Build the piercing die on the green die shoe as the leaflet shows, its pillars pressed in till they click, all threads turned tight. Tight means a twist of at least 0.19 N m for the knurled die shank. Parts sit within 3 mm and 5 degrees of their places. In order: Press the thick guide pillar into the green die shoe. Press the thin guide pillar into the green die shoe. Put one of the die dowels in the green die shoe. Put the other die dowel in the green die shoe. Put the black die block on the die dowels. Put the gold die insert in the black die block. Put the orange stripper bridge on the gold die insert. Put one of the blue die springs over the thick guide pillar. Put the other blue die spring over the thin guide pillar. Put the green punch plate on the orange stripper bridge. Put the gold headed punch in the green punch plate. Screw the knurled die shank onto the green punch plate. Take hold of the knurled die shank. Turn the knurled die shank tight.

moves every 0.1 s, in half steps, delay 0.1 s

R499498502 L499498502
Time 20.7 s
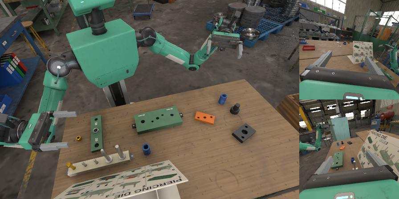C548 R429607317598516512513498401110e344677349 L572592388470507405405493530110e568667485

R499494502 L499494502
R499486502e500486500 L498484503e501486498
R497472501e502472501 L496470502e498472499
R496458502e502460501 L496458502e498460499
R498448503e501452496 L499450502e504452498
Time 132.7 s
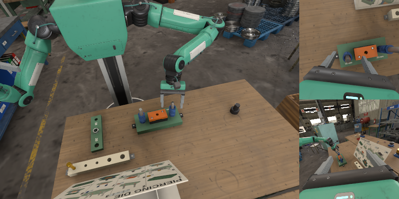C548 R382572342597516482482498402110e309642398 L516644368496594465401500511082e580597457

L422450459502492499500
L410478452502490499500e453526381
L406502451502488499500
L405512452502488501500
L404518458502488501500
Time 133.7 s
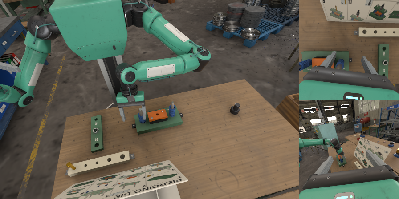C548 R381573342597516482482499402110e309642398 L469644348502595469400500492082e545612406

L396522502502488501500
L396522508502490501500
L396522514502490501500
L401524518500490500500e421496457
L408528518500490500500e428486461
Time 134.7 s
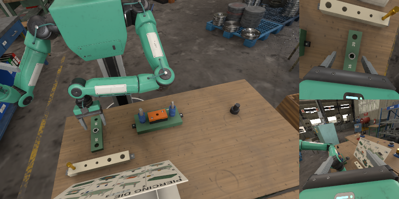C548 R381573342597516482482499402110e309642398 L420663352508596473403501475082e505621390

L497516503499500502500
L499508502
hold
L499500502
hold
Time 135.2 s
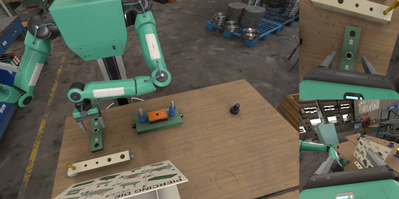C548 R381573342597516482482498402110e309642398 L419665352507596473403500475082e505622390

hold
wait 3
L503498503
hold
L503498503
hold
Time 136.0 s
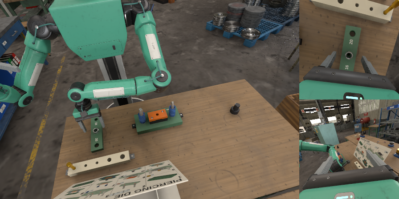C548 R381573342597516482482499402110e309642398 L419665352507596473403500475082e505622390

hold
L502508501
L502520501
L502532501
L502536501
L501530502
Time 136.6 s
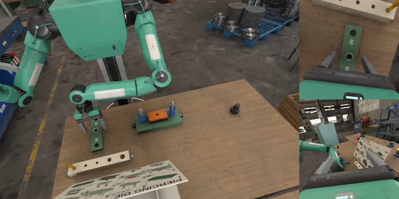C548 R381573342597516482482499402110e309642398 L419672352507596473403500475082e505624392

L501522502
L501510502
hold
hold
L501498502500498500460
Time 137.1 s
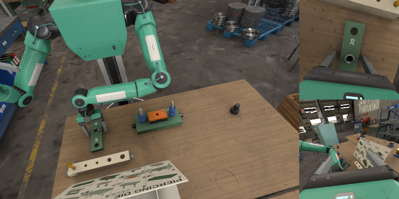C548 R381573342597516482482499402110e309642398 L419675352507596473403500475082e505626392

L501498502500498500460
L499498502500500500460
L501498502500500500460
L501496502500500500490
L501482502500500500490
L502464501500502500490
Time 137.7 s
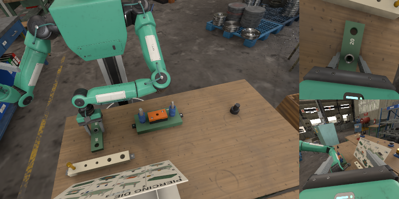C548 R381573342597516482482499402110e309642398 L419675352507596473403500474056e505626392

L506434502
L511410505498506501500
L521386508498514501500
L535382508498520499500
L549398510500528500500
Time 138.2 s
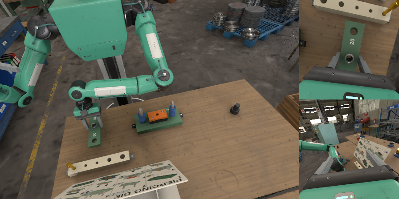C548 R381573342597516482482499402110e309642398 L423656352505596473402500481056e511616389

L559420512500534500500
L567434513498536501500
L567448515498536501500
L567460515498536499500
L565470514498536499500
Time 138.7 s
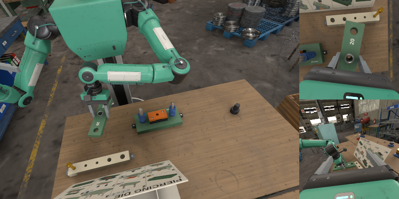C548 R381573342597516482482499402110e309642398 L438641355496596473401499513056e531607394

L565476514499536502500
L565480514500534500500
L567482515498534499500
L567484515498536499500
L566484517499536502500
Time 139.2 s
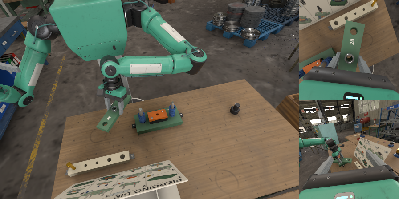C548 R381573341597516482482499402110e309642398 L457638358487596476413500549056e549603406

L566484517499536502500
L566484517500536500500
L566484517498536499500
L564484516498534499500
L566484517500534500500
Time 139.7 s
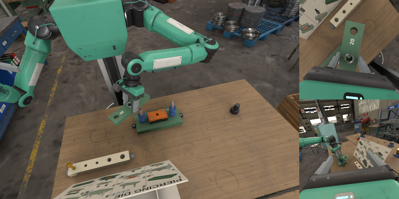C548 R381573342597516482482499402110e309642398 L474636362479596482434500575056e564600421

L565484514500536500500
L565484514500536500500
L566486517500536500500
L564488516498534501500
L558492514498530501500
